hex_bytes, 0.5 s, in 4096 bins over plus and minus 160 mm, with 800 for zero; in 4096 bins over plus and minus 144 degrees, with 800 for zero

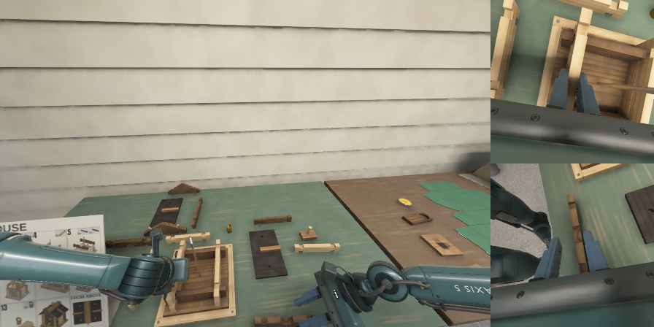R 141 519 168, -71 70 -3, -3 1 100, 32. L -206 519 270, -5 86 50, 99 0 11, 13. Base. Head -7 30. Camera 601, 0 49 87, 100 0 0

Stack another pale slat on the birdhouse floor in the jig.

800800800800800800B547BA7E9849800800800FFF800800800800800
